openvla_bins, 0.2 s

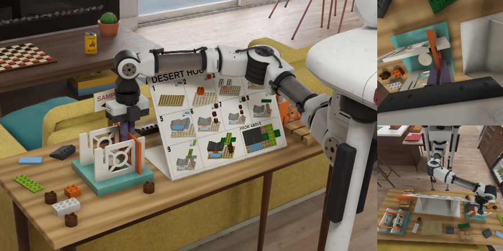R -170 39 1752, -4 89 45, 84 -22 50, 6. Camera 933, 4 -89 -45

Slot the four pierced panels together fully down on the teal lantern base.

128 128 128 128 128 128 63
